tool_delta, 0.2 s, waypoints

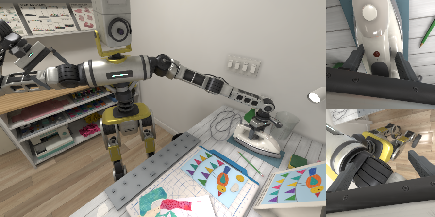R -431 225 605, 50 83 24, -54 51 -67, 110. L 533 649 690, 1 100 0, -93 0 -37, 64. Base. Camera 1489, -1 54 84, 100 2 0

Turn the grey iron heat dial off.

R500500500 L500499482500500493505 B500500500
